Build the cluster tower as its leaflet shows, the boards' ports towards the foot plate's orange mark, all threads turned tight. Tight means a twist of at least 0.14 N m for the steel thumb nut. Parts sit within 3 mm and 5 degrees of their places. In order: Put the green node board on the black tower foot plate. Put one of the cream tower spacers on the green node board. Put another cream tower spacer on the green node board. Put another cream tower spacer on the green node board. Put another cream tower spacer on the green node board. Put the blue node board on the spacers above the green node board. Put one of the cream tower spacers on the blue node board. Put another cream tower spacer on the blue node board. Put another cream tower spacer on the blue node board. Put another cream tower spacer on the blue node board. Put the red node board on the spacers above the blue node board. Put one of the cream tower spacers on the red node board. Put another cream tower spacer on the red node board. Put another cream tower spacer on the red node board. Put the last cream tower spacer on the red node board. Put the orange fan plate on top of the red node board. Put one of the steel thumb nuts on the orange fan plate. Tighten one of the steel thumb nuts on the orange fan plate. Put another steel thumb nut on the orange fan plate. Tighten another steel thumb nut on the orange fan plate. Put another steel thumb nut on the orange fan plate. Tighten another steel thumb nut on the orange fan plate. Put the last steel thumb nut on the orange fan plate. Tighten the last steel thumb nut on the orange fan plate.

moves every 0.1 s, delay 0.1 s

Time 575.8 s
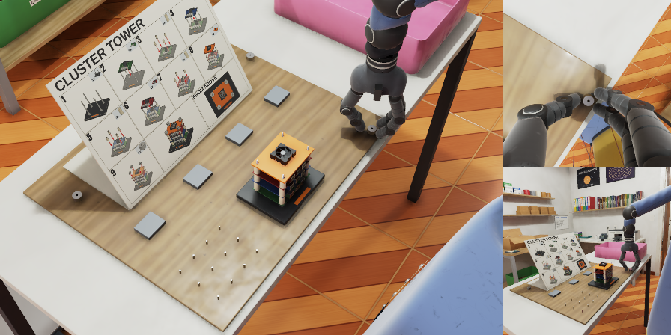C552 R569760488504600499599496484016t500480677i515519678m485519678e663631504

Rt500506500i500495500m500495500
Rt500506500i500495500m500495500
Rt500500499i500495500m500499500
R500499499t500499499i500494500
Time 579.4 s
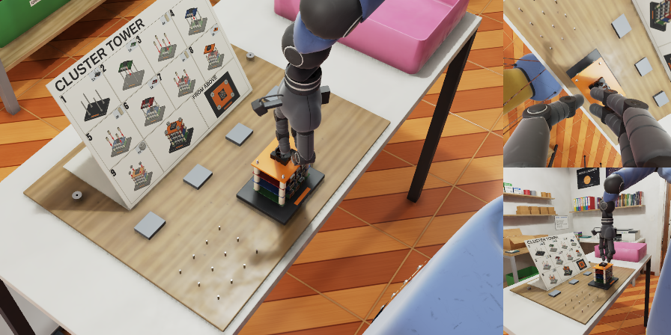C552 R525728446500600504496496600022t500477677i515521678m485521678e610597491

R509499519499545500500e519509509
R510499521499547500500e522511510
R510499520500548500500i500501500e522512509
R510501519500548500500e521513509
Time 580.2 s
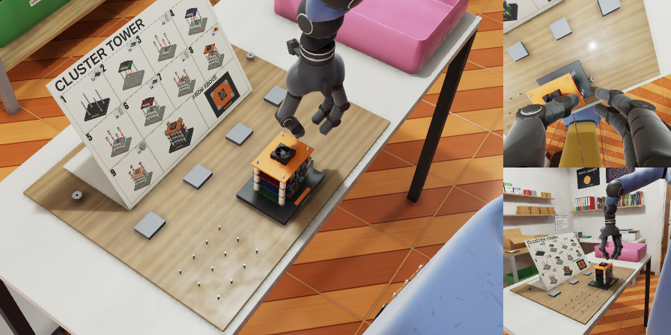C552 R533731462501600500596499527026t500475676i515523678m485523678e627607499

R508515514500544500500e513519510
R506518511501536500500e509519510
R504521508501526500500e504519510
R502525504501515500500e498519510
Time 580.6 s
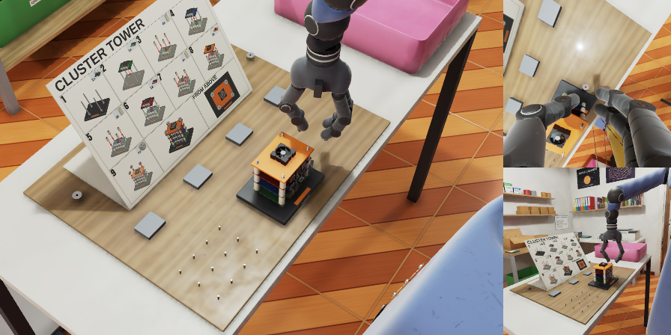C552 R535739468500600499596500474026t500475676i515523678m485523678e630614503

R501528501501507500500e495519510
R500527499e494518509
R500523498e495516508
R500516498e498512506
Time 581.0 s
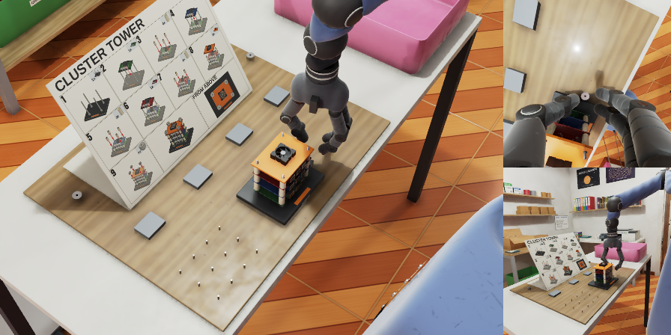C552 R536751468500600500595500468026t500475676i515523678m485523678e627621506

R500510498
hold
hold
hold
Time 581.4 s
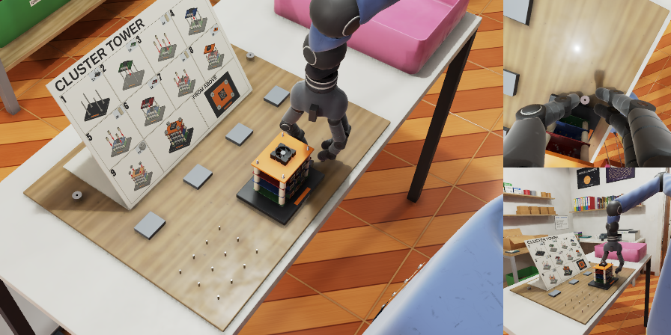C552 R536753468500600500595500468026t500475676i515523678m485523678e626623507

R500499499
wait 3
R499501498
R498504497500501500500
R498507497
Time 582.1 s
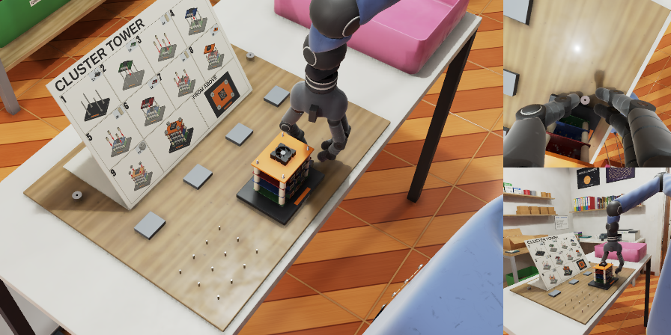C552 R535755468500600500594500467026t500475676i515523678m485523678e625624507

R498510497500501500500
R498511497
R498509498500501501500
R499506498
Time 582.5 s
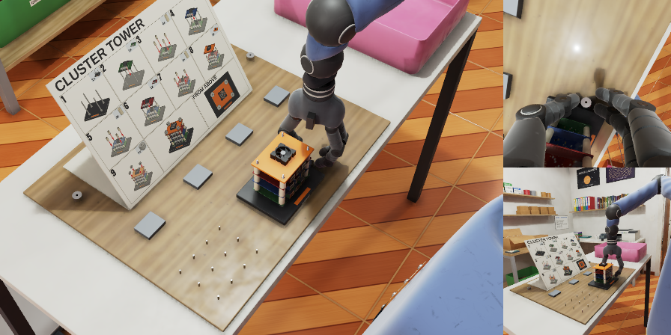C552 R535760467500600500594500466026t500475676i515523678m485523678e623627509

R500504498
hold
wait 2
Rt500505500i500495500m500495500
hold
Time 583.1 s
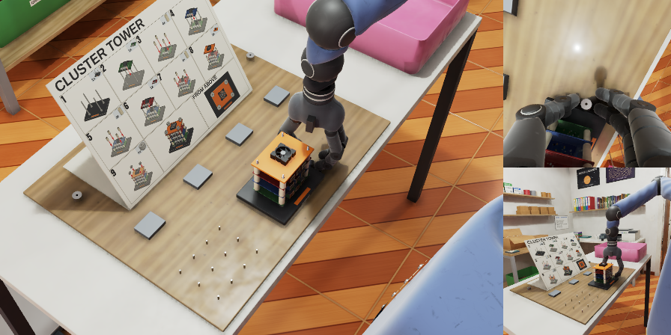C552 R535760467500600500594500466024t500476676i515523678m485523678e623628509

Rt500505500i500495500m500495500
Rt500505500i500495500m500495500
Rt500505500i500495500m500495500
Rt500499500i500495500m500499500
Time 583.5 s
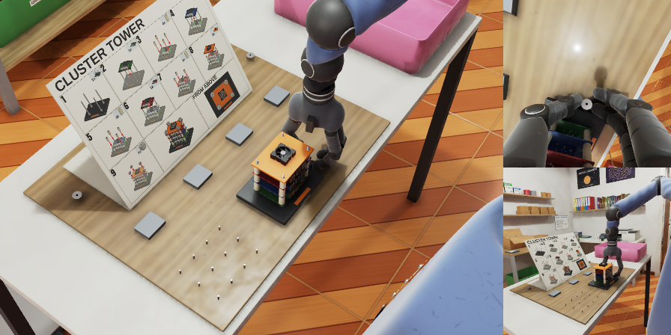C552 R535760467500600500594500466014t500481677i515517678m485518679e623628509

Ri500495500
Ri500495500m500500499
Ri500495500
Ri500495500
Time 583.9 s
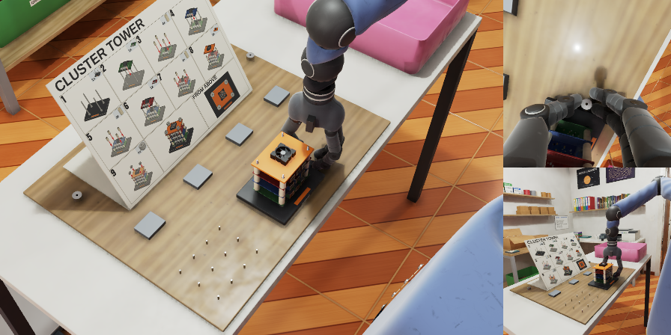C552 R535760467500600500594500466012t500480677i515512678m485518678e623628509

Rt500501500i500499500m500498500
Rt500504499i500499499m500496499
R499499499t500505499i500499499
R500497499t500505499i500498499m500496499
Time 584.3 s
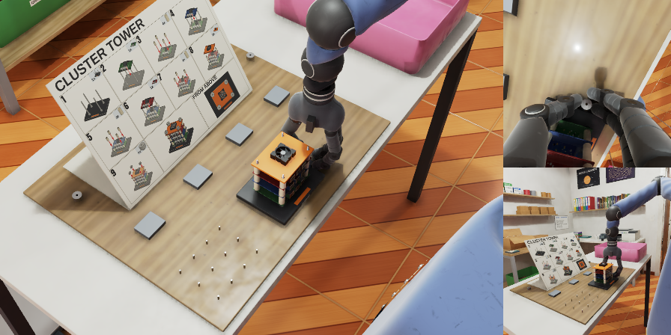C552 R535760467499600500594500466009t500482676i515508677m485518678e623628509

R501495500m500495498
R501492501t500502499i500499500m500496499
R503492503
R505492507500501500500i500501500e510495497
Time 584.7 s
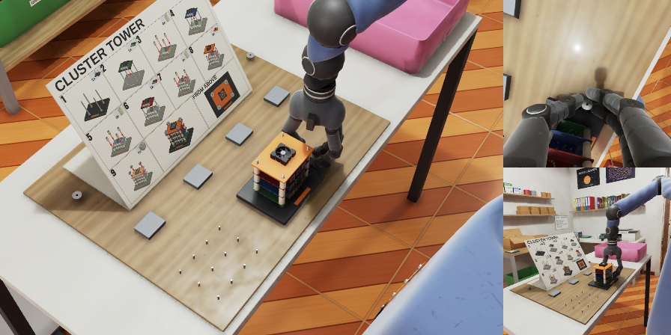C552 R535759468499600500594501466008t500482676i515507677m485518678e625627509

R506494512500506499500e513497499
R504495516500515499500e514502501
R500498519500527500500e512507502
R496498523501539500500e509508503
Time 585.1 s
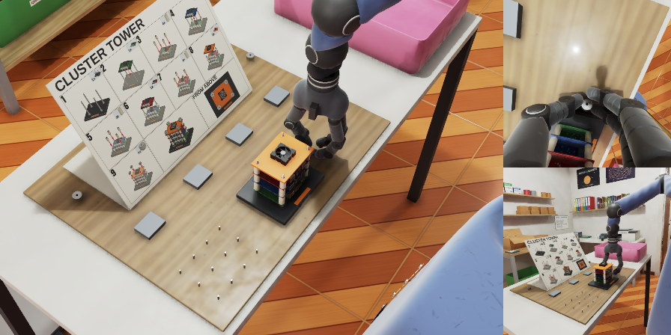C552 R537757474500600499587500451008t500482676i515508677m485517678e630626508

R494498523501544499500e506509504
R493498521500543499500i500499500e504509504
R494499516500535500500t500503499e504508503
R496499510501523500500t500504499m500495499e502505502
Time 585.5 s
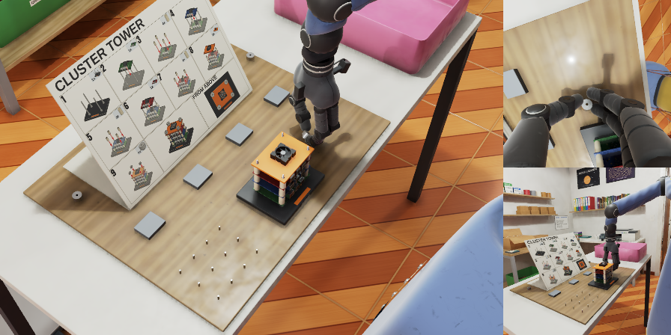C552 R535756484500600499543499410008t500482676i515508677m485517678e631629509

R498499505501512500500i500499500e501503501
R498498501501505500500t500503499
Rt500502499i500501500m500496498
Ri500501500
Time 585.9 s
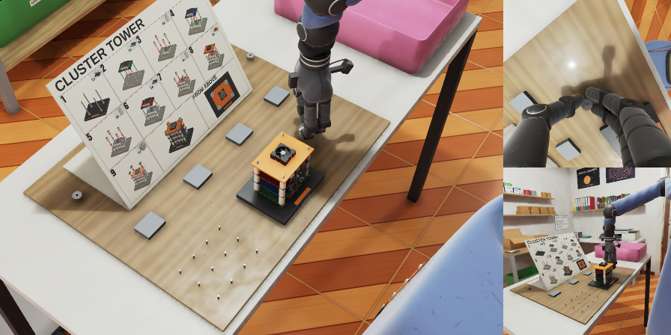C552 R534757486500600500527500404007t500482676i515507677m485517679e631630509

hold
hold
R500499499499500497500
R499499499499500493500
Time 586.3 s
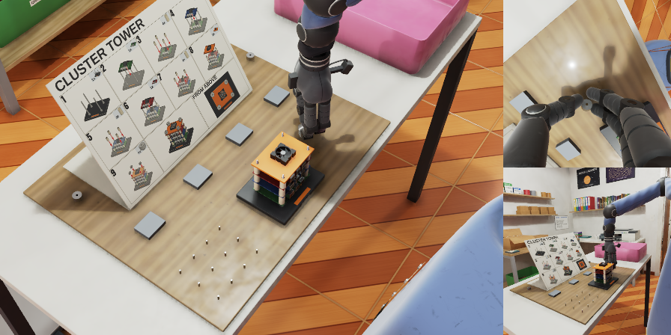C552 R534757486500600500527500404008t500482676i515508677m485517678e630629509

R497499499499500487500
R496499499499500480500
R496499499499501477500e428500493
R496500498499501476500
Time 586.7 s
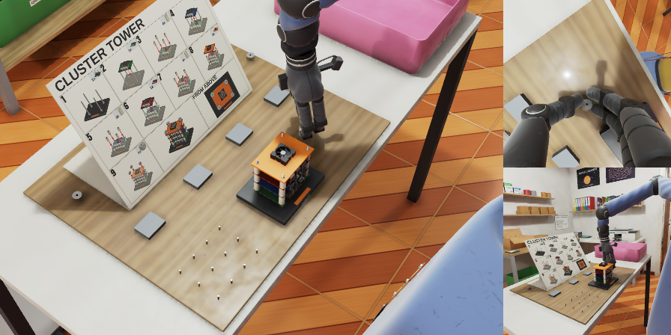C552 R533757486526597497525491404008t500482676i515508677m485517678e607627507

R496501498499500477500m500496499e423498482
R496502498499499479500t500503499i500499500e423488473
R497501498500500481500t500504499e426484467
R497502499500500483500t500503499e431488466
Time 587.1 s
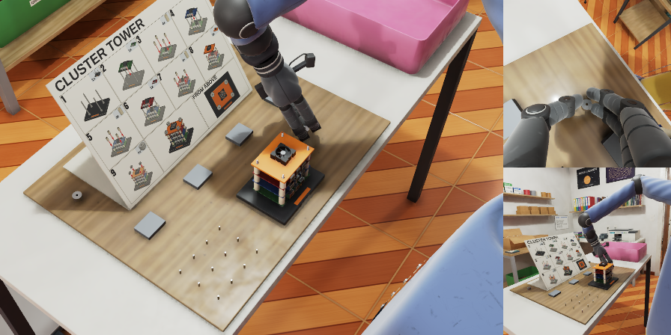C552 R533757486551586495521482404008t500482676i515508677m485517678e576623497

R497504500500499485500t500504499m500495499e437495467
R498505500500499490500t500503499e452499473
R499504499501500495500t500502499i500501500m500496498e472499482
R500502499501500498500m500496498e485498489
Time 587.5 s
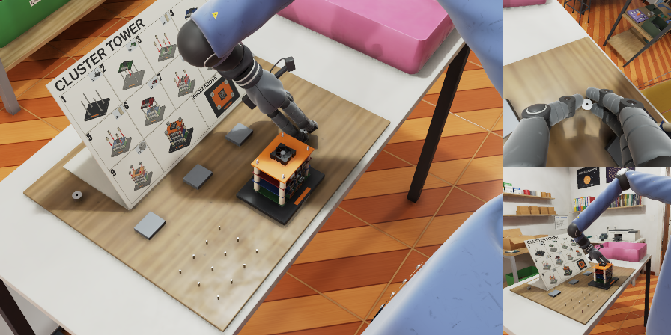C552 R532759486566575495518478404007t500482676i515507677m485517678e557620486

Re489498492
hold
hold
Rt500503499i500499500
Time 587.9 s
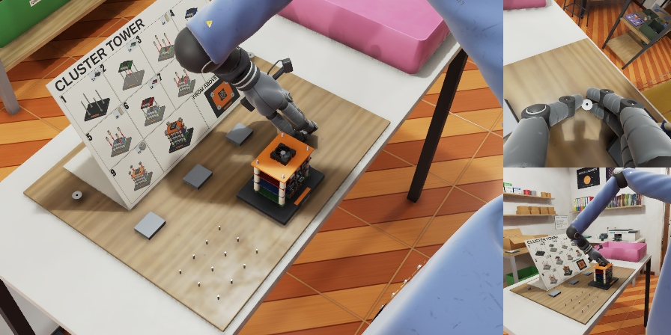C552 R532759486567574495518478404008t500482676i515508677m485518678e554619484

Rm500495499
Rt500504499i500498500
hold
hold
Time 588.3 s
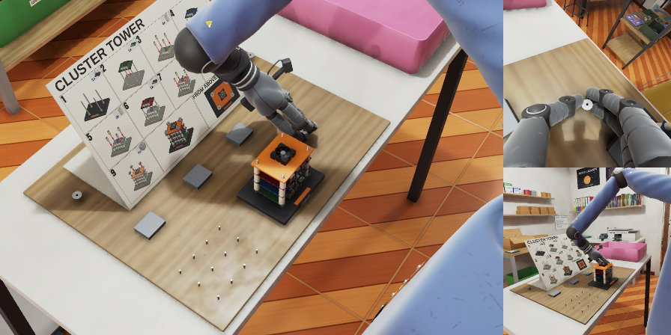C552 R532759486567574495518478404007t500483676i515506677m485518678e554619484

Rt500501500i500500499m500497500
Rt500499500i500501500m500500499
Rt500498500i500503500m500502500
Rt500497500i500504501m500503500
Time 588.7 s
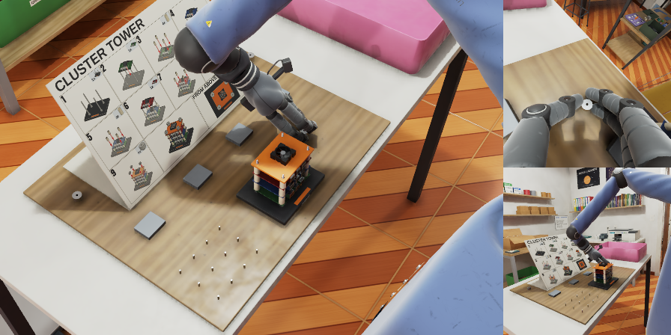C552 R532759486567574495518478404008t500482676i515507677m485519677e554619484

R500501498t500495500i500505501m500504501
Rt500492500i500512500m500507500
Rt500491501i500513501m500509501
Rt500491501m500509501
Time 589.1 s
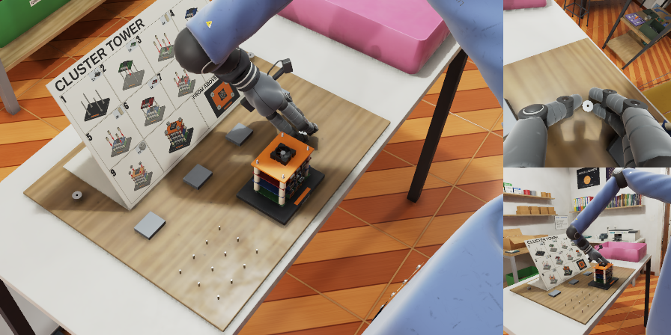C552 R532759486567574495518478404019t500479675i515517677m485524678e554619484

Rt500491502m500501501
Rt500490502m500496500
R499499500t500490503e497499497
R498498500t500490503i500501500e494495493
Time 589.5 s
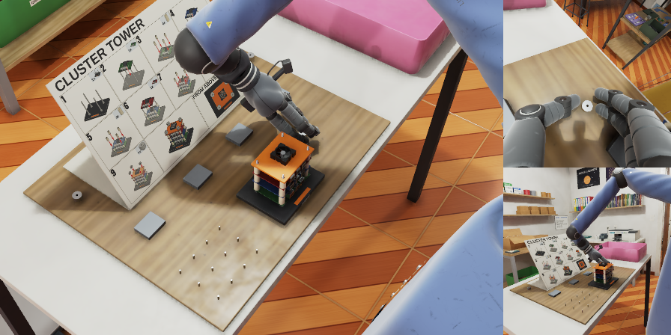C552 R532759486567574496518478404025t500476675i515522678m485524678e554618483

R497495499t500491503e493491490
R495491499e493490489
R495487499500498502500t500498501e497488490
R495486498500496504500t500506499e504486494
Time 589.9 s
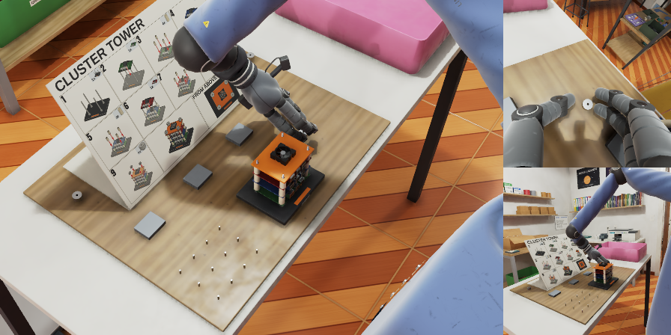C552 R530756487566575496519478404033t500467678i515523678m485523678e552613479

R497487497500492507500t500508499
R499490498499487510500
R502494498498483513500e539485514
R503496498497481516500e550486520
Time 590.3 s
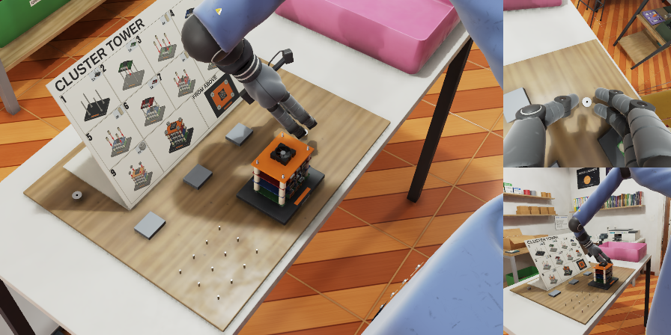C552 R529753486555583506539481410026t500475677i515523678m485523678e562604480

R504496498496480517500
R503495498495479517500
R503496497493478516500
R503496498491478515500
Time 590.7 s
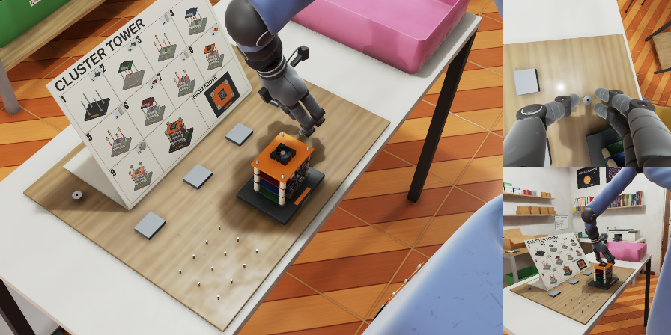C552 R530752486528595512572488431026t500475677i515523678m485523678e585598487

R504497499490478514500
R504497500489478513500
R503498499489480511500
R502500499491484509500e548524521
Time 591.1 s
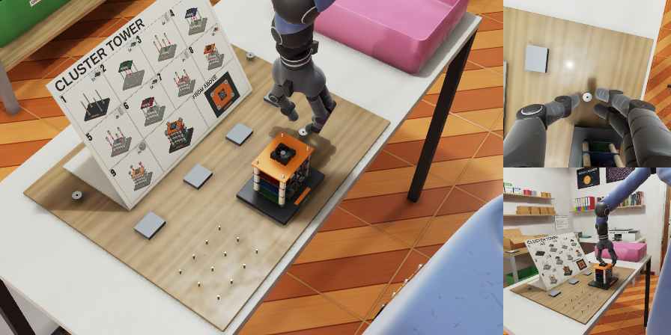C552 R531752486508600503591494458026t500475677i515523678m485523678e609600494

R501502499493489506500e537529521
R501502500496495503500e522524516
R499500499498498501500
R500500498
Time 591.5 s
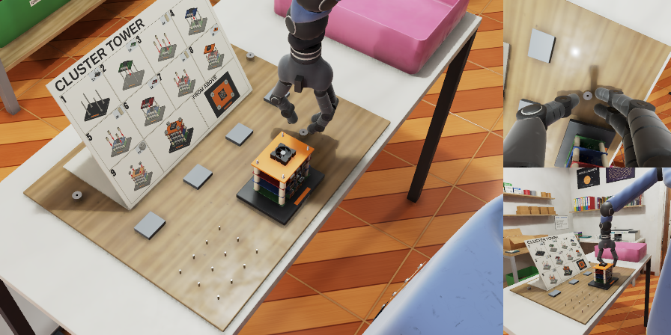C552 R531753486504600498594496465026t500475677i515523678m485523678e620608500

hold
hold
hold
R500501499e503510505
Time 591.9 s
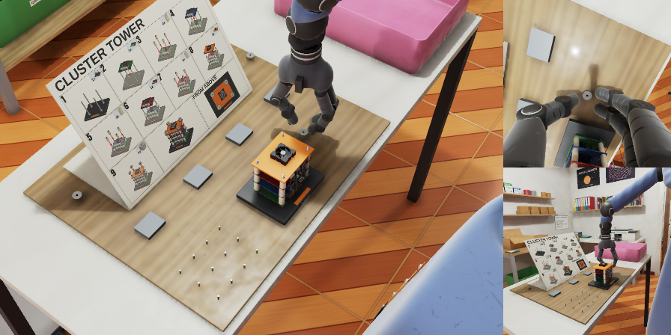C552 R532753486504600498594495465026t500475677i515523678m485523678e620608500

R499504498e503516509
R499508498e502519510
R499511498e500519510
R499511498501500500500e501521511
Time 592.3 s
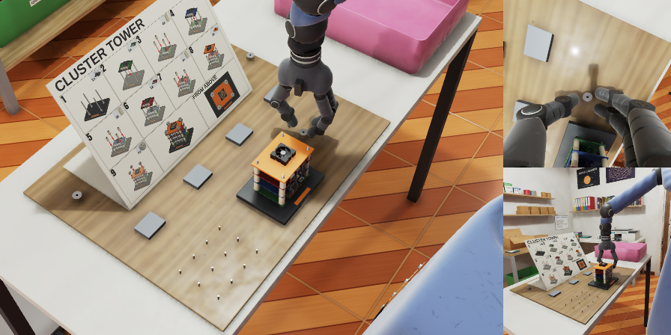C552 R531756486504600498594495466026t500475677i515523678m485523678e620615503

R500510498e502521510
R500508498e503519509
R500505498e503516507
R500501499e503510505
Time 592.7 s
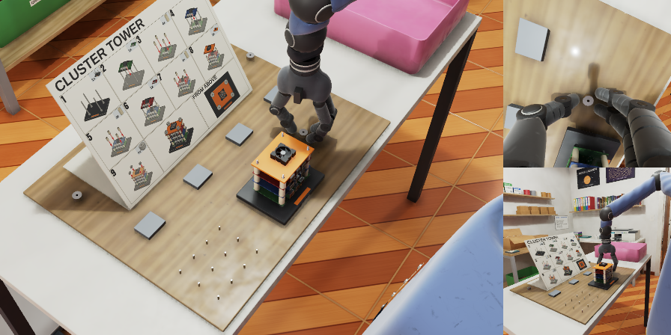C552 R531760485504600499594496466025t500475677i515523678m485523678e621622506

hold
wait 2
Rt500505500i500495500m500495500
hold
Rt500506500i500495500m500495500
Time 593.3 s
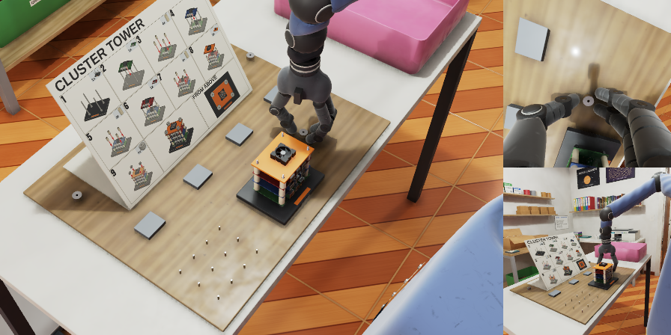C552 R531760485504600499594496466021t500477677i515521678m485521678e621623507

Rt500506500i500495500m500495500
Rt500505500i500495500m500495500
Rt500506500i500495500m500495500
Rt500500499i500494500m500500499
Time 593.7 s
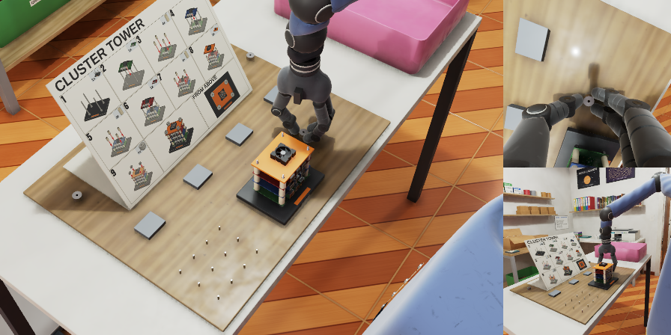C552 R531760485504600499594496466011t500482677i515515678m485516678e621623507

Rt500500499i500494499m500500499
Ri500494499
Rt500503499i500499499m500498499
Rt500506498i500498499m500496499
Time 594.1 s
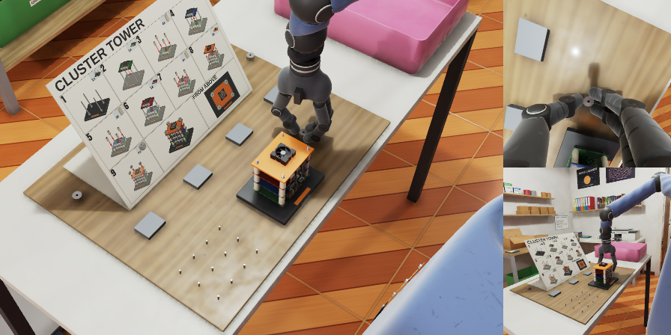C552 R531760485504600499594496466009t500482677i515511678m485517678e621623507

Rt500508498i500497499m500495499
Rt500507498i500496498
R500497499
R499492497500497500500t500505498m500495498
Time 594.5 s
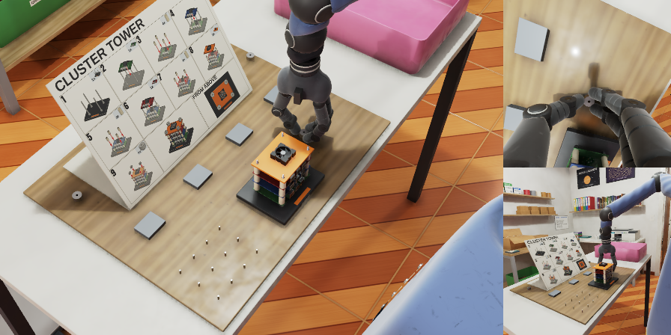C552 R531760485504600499594496466007t500484676i515511678m485516678e621623507

R497484494500491500500m500494498
R495475489500483500500
R493467484500474500500
R491461480500467500500e493470484
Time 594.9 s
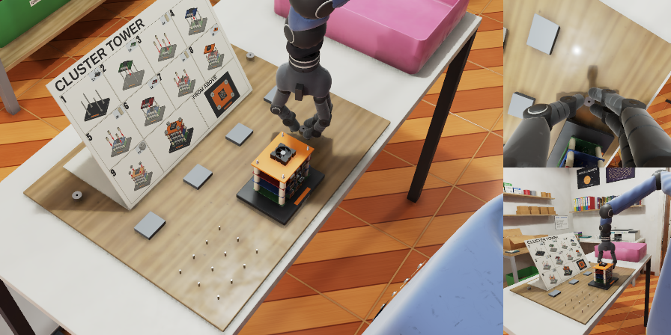C552 R530753483504600499598496483007t500484676i515511678m485516678e621616504

R490458478500464499500
R489459477500462500500
R488462475500461500500
R488469474500464500500e490475483
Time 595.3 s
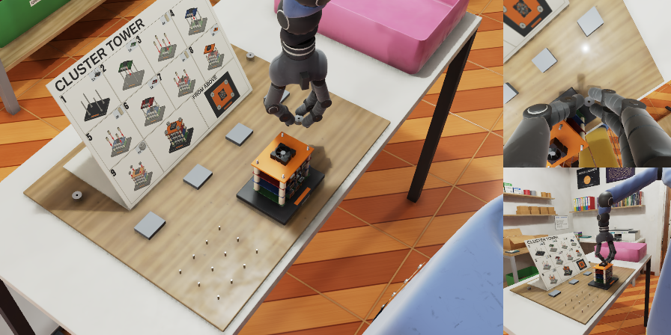C552 R525734472504600502590496544007t500484676i515511678m485516678e618602496

R487478474500468500500e487479485
R488487477500474500500
R492494482499483500500
R496498489499491500500
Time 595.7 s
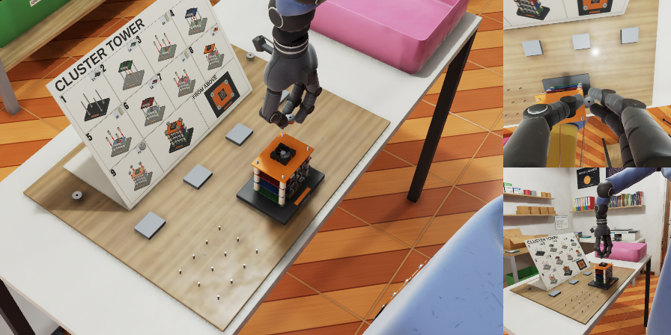C552 R520728464503600504568495573007t500484676i515511678m485516678e612595491

hold
R499499498
hold
hold
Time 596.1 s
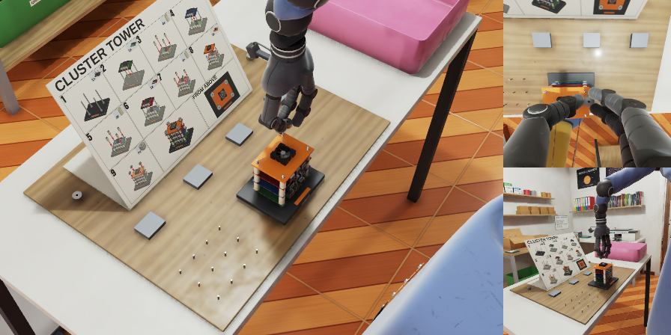C552 R520728462503600503565496576007t500484676i515511678m485516678e612595490

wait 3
R499500499
R498502498
R496505498
R495508498
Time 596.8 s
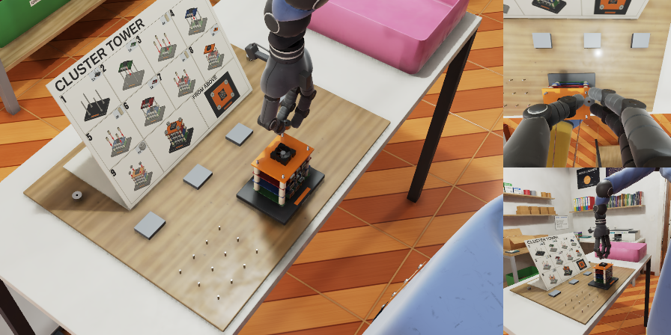C552 R519729462503600503565496576007t500484676i515511678m485516678e610596491

R496508498
R498506498
R500504499
R500502499
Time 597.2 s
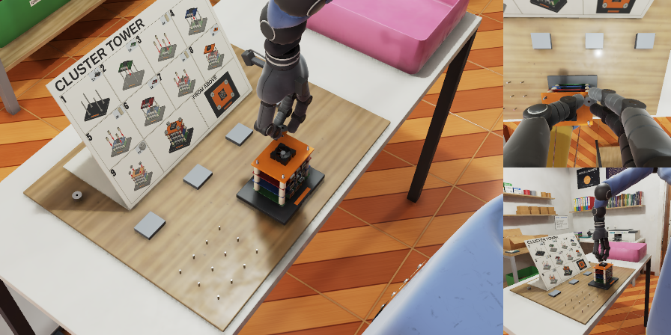C552 R518732462503600503565496576007t500484676i515511678m485516678e608598492

hold
hold
R500499498
hold
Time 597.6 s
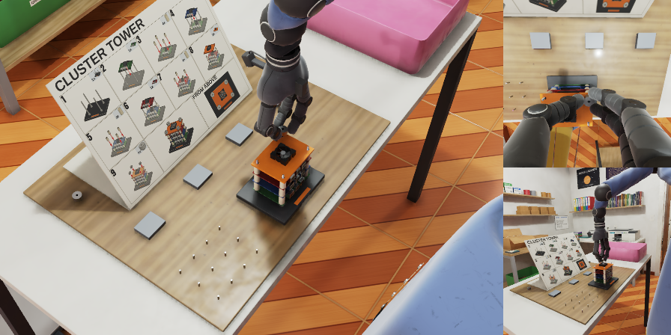C552 R518733462503600503565496576007t500484676i515511678m485516678e608598492

hold
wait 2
R499500499
R499501499
R500502499
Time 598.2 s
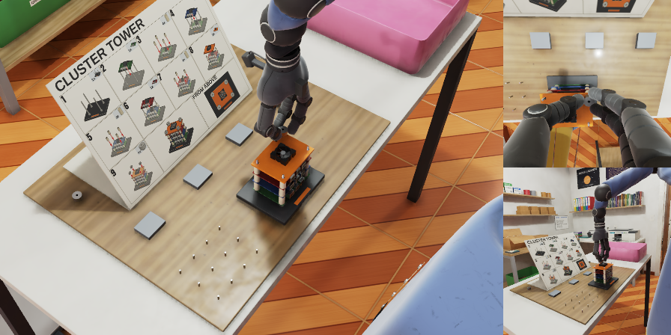C552 R518733462503600503565496576007t500484676i515511678m485516678e608598492

R500501499500504500500i500498499
R500500499500511500500t500504499i500499500m500496498e499502500
R499499499500525499500
R499499500500537499500
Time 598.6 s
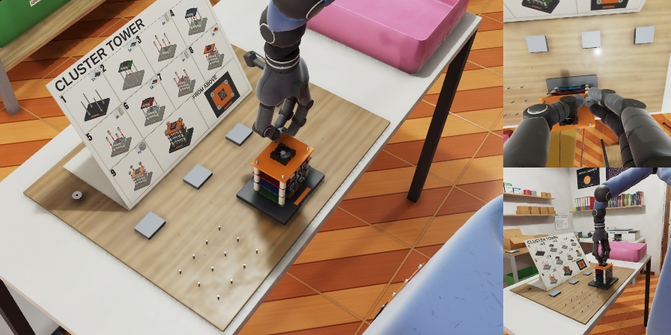C552 R518734462504600503578496563007t500484677i515511678m485516678e607599493

R500500501500545500500t500505498m500495498e503511508
R500499501501549500500i500498499m500494498
R500499501500551500500t500506498
R501500501500551500500e507514509
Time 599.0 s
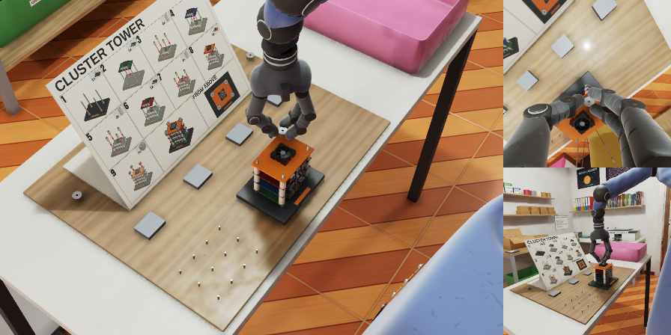C552 R518734463504600500600496497006t500484676i515510678m485516677e609604496

R501499501500550500500i500497499m500496499
R501499500500549499500e507511507
R502499500500549499500
R502499499500549500500e510513508
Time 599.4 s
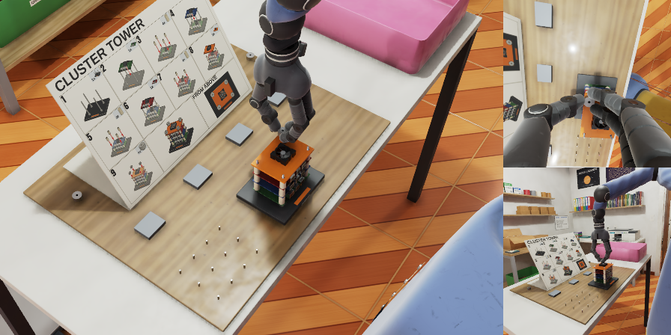C552 R518734464503600497572496431006t500485676i515510677m485516678e612608499

R502499499500548500500
R502499499500548500500e510511507
R501499499500548499500m500494498
R501499498500548499500e509511507
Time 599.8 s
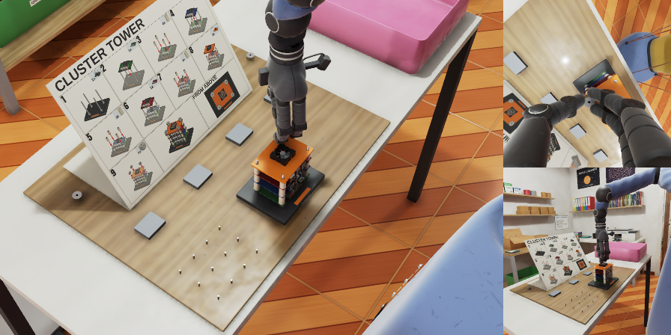C552 R519734464500600496499496400006t500485676i515510677m485516678e616612502

R501499498500549500500e510510506
R501499498500548500500
R501499498500547500500e507509505
R501499497500546500500
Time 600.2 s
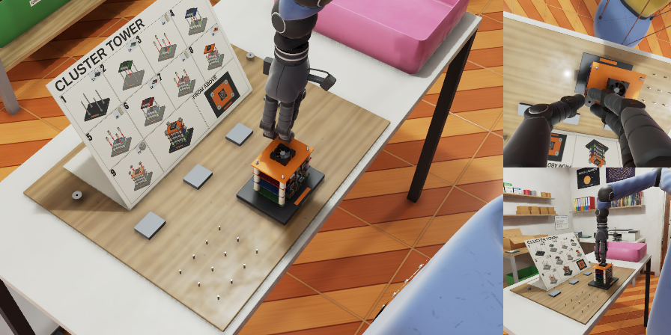C552 R520734463497600497434496425005t500485676i515510677m485516678e619616504

R500499497500546500500e504506503
R500499497500546500500
R500499497500547500500e501505502
R500499498499542500500
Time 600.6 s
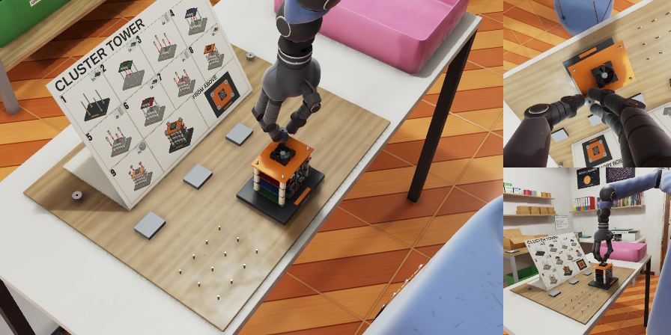C552 R520734462495600499403495475005t500485676i515510677m485516678e619618504

R499499498500531500500
R499499498500519499500
R500499499500509499500
hold
